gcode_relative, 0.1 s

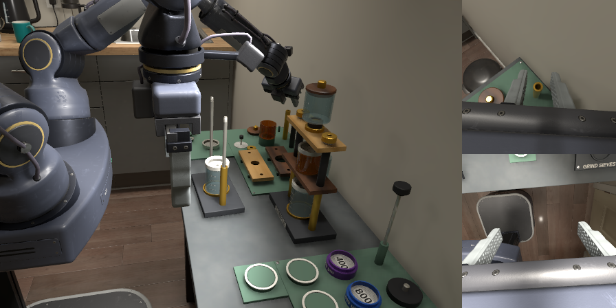R 303 -321 272, 0 0 -100, 0 -100 0, 110. L 708 278 133, 51 49 -70, 69 -72 0, 33. Base. Camera 276 -710 503, 22 86 -47, 97 -22 4

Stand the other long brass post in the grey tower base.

T2 G91 G1 X0.8 Y0.6 Z-7.6
